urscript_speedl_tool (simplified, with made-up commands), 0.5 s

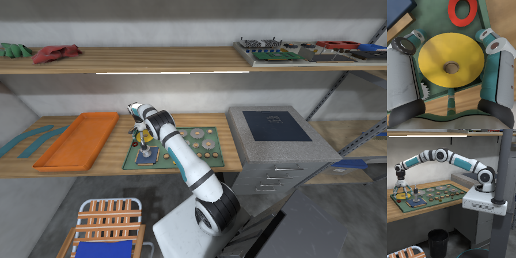R -375 749 677, 0 100 0, -14 0 99, 144, tips 0 -81 146, 76 -25 146, 47 65 147, -47 64 147, -76 -25 146. Base. Camera 781, 0 71 70, 100 0 0

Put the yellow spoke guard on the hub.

speedl(in_tool([0.000, 0.000, 0.002, 0.00, 0.00, 0.00]), a=5)
rq_move(42)
set_thumb([0.000, 0.011, 0.000])
set_index([-0.013, 0.005, 0.000])
set_middle([-0.008, -0.010, 0.001])
set_ring([0.006, -0.009, 0.000])
set_little([0.013, 0.004, 0.000])
set_base([0.000, 0.000, 0.000])
